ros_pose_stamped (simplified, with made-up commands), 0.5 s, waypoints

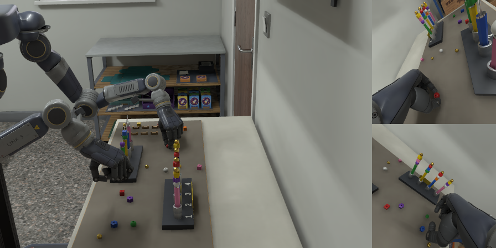R 423 -318 890, 0 0 -100, 100 1 0, 14, tips 17 26 106, 17 68 108, 7 44 74, -10 40 66, -21 39 59. L 550 125 785, 0 0 -100, -50 87 0, 5, tips 15 -31 125, 16 -59 126, 7 -43 74, -10 -41 66, -21 -39 59. Base. Camera 631 -1270 1462, -1 92 -39, 100 0 -3
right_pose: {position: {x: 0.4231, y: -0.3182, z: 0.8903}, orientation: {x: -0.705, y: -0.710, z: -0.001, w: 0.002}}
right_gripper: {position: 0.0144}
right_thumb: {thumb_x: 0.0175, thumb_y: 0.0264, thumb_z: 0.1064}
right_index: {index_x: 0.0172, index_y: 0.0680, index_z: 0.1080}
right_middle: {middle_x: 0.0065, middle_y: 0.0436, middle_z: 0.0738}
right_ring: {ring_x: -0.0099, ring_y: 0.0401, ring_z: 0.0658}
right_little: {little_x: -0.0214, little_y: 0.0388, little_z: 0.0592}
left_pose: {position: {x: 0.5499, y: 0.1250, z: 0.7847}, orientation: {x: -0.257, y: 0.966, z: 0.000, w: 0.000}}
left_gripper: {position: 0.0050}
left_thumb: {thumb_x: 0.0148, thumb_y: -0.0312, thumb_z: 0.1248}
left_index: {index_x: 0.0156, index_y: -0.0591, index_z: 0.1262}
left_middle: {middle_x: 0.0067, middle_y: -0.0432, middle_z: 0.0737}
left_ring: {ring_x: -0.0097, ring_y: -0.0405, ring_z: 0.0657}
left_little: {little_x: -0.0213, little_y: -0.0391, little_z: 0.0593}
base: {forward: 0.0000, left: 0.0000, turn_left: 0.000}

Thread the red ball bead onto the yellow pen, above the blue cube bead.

right_pose: {position: {x: 0.4233, y: -0.3180, z: 0.8903}, orientation: {x: -0.705, y: -0.710, z: -0.001, w: 0.002}}
right_thumb: {thumb_x: 0.0175, thumb_y: 0.0265, thumb_z: 0.1064}
right_middle: {middle_x: 0.0065, middle_y: 0.0437, middle_z: 0.0734}
right_ring: {ring_x: -0.0099, ring_y: 0.0400, ring_z: 0.0658}
right_little: {little_x: -0.0211, little_y: 0.0388, little_z: 0.0592}
left_pose: {position: {x: 0.5447, y: 0.1192, z: 0.8008}, orientation: {x: -0.257, y: 0.966, z: 0.001, w: 0.000}}
left_gripper: {position: 0.0004}
left_thumb: {thumb_x: 0.0159, thumb_y: -0.0394, thumb_z: 0.1219}
left_index: {index_x: 0.0167, index_y: -0.0512, index_z: 0.1230}
left_middle: {middle_x: 0.0068, middle_y: -0.0433, middle_z: 0.0681}
left_ring: {ring_x: -0.0097, ring_y: -0.0405, ring_z: 0.0610}
left_little: {little_x: -0.0205, little_y: -0.0397, little_z: 0.0549}
base: {forward: -0.0002, left: 0.0002, turn_left: 0.000}
